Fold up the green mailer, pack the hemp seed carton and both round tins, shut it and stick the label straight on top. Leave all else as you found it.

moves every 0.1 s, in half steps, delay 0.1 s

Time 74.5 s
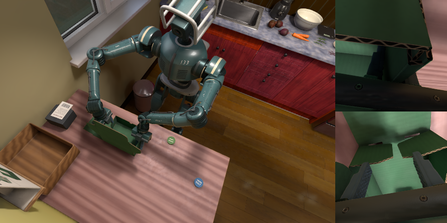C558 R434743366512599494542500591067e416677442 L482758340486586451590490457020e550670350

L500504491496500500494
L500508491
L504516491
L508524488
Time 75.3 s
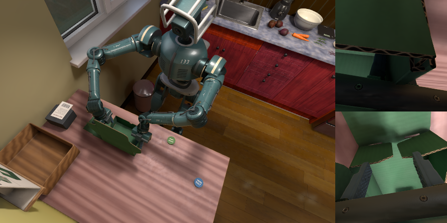C558 R434743366513599494542500591067e416677442 L481759340484585450589491456015e550671350

L514550485e494528504
Le494524504
L514548485
hold
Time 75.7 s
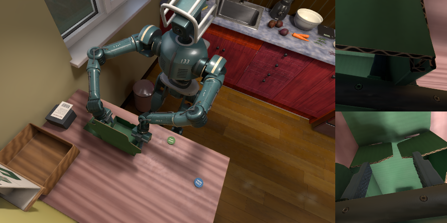C558 R434743366512599494542501591067e416677442 L481759340484586452589491456015e549671350

hold
L512542484
L510536485
L506524487
L501512489492498498503
L498502490
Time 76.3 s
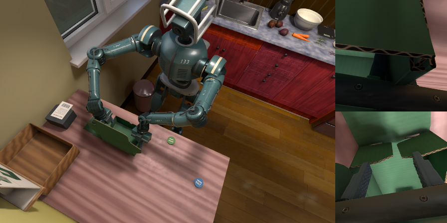C558 R434743366512599494542500591067e416677442 L481759340485587452589491456015e549671350

L493496492494496504507
L489498495497498507500
L487500498499498506500
L488500501500500504500
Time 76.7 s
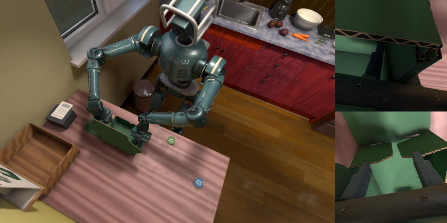C558 R434743366512599494542500591067e416677443 L481758340484586451590492457023e550671350

L491500500500500504500
hold
L498502499500500500503
L498504499
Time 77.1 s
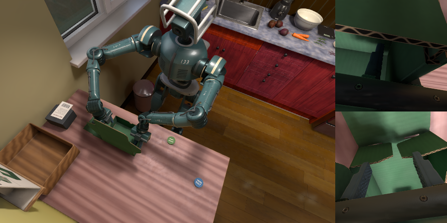C558 R434743366512599494542500591067e416677443 L479758340481585451590496457024e550671350

hold
hold
hold
L499502497500500500496
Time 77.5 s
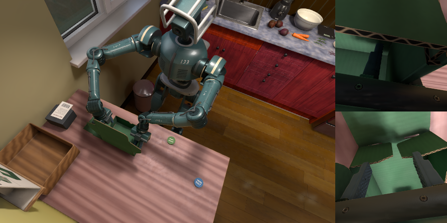C558 R434743366512599494542500591067e416677443 L479758340481585451590495457027e550671350

L501504498500500500493
R499534517 L501504498501500503493
R497526521510500498508 L503506499501500503493
R487508527507504499500 L504506500501500503493
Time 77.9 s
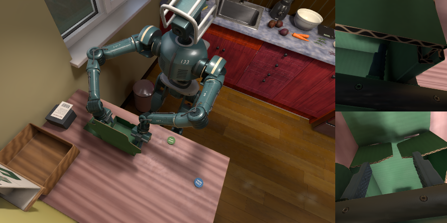C558 R434743366512599494542500591067e416677443 L480758340480585452590497457014e551671349

R478492532504512500509 L505508498501500503495
R467488527502530501500 L507512499502500501496
R463486522504544502504 L510518498
R457498524506556501500 L511522496
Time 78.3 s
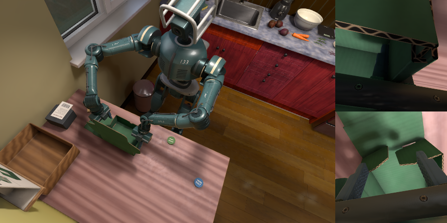C558 R430741372511599495553499585078e413676448 L480758340478585453590499456009e553671348

R455508525507564499504 L512528497499498497497
R457514521509568500500e492498521 L513532495499498497497
R461514517508568502505e495496515 L513534495499498497497e493512501
R468516511506566501500e496500513 L513534495499498497497
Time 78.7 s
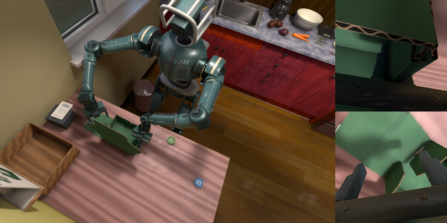C558 R419742378509599495589494546090e411675454 L480758340477585453590500456009e554672348

R472520507505566503505 L513534495499498497497
R476522504507568503500 L513534495499498497497
R479522501507566503506 L513534495497498496497
R479528499505560503500 L513534495498498495497
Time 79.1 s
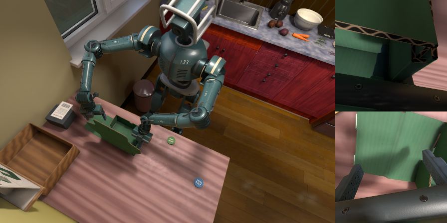C558 R413745380505600496600494495100e410676455 L480758340477585453590501456009e553671348

R480534495505552504506
R483536490503538504500 L513534495499498497497
R486538487503524504500e509510477 L513534495499498497497
R490530489501512503500 L513534495499498497497
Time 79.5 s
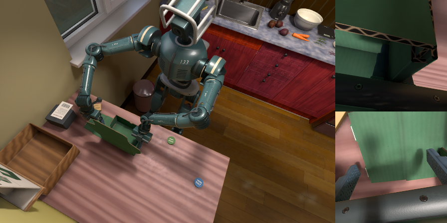C558 R409753379502600498592497461108e411679453 L480758340477585453590500456009e553671348

R494518490499506502500 L513534495499498497497
R496510494 L513534495499498497497
L513534495499498497497
L513534495497498496497
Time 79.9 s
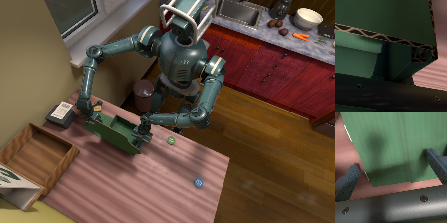C558 R408756378501600498590498457108e413680451 L480758340477585453590501456009e553671348

L513534495498498495497
hold
L513534495499498497500
hold
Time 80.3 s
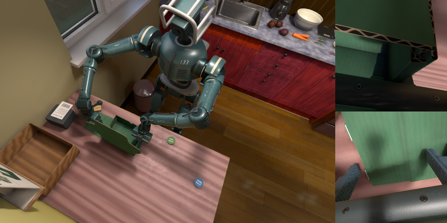C558 R408756378501600498590498457108e413680451 L480758340477585453590500456009e553671348

L513534495499498497497
L513534495499498497497
R500500496 L513534495499498497497
L513534495499498497497
L513534495498498495497
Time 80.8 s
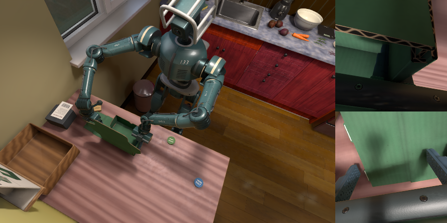C558 R408756378501600498590498457108e413680451 L480758340477585453590501456009e554671348

L513534495498498495497
L513534495499498497497
hold
R500506500
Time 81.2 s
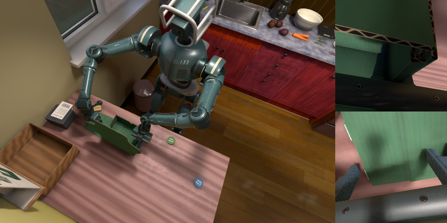C558 R408756377501600498590498457108e413680450 L480758340477585453590501456009e553671348

R501512503503502499500
R501520503
R501530503500502500500
R501532503
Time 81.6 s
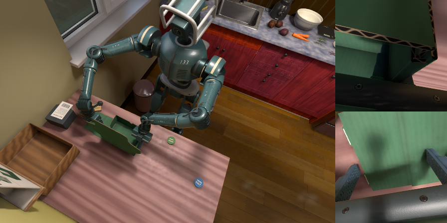C558 R409759378501600498590498456108e413681450 L480758340477585453590501456009e553671348

R502526501
R503524499502500501493
R504524500
R505524498504500500489
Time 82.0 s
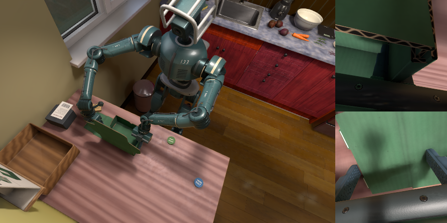C558 R409760378502600496590496456103e413683451 L480758340477585453590500457009e553671348

R504526500
R505522498507500508500
R504516500512500521500
R505510498519500535490
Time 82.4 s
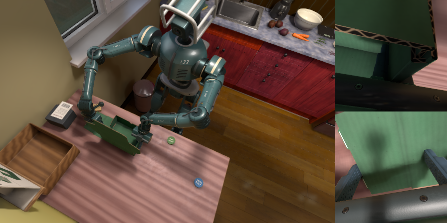C558 R409760378499600499590500456101e413683450 L480758340477585453590500457009e553671348

R505504498525500545500e526480441
R508506497527500551486
R511506496527500551500
R512508494518500533500
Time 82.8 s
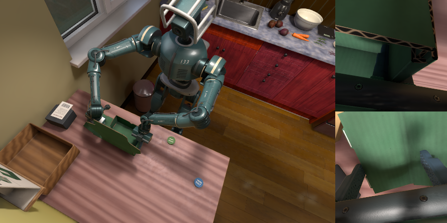C558 R410755378468594514583535458089e417677441 L480758340477585453590500457009e553671348

R508514497505500504500
R502520501491500473507
R498520504479500448500
R494524504473500441500
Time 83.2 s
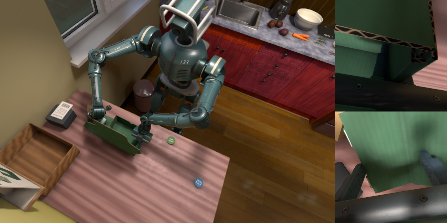C558 R410756378472595513585530457092e418677439 L480758340477585453590500457009e553671348

R481526507474500448496
R482524505481500462489
R491514500488500479500
R499502497494500488487
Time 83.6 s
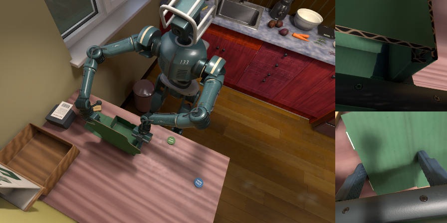C558 R407760380507600495589492456083e412683453 L480758340477585453590500457009e554671348

R500502496495500491500
R508492493494500488488
R513472491493500486500e495488511
R521460488494498484488e495484506
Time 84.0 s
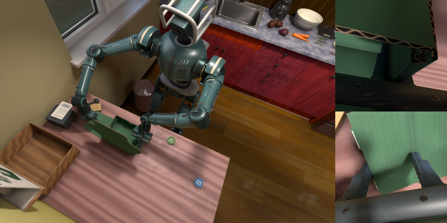C558 R406758380512599492588485456065e411684456 L480758340477585453590500457009e553671348

R525462485493498486500e496486505
R531472482495498487481e499494502
R531482482
R528496483498498495478
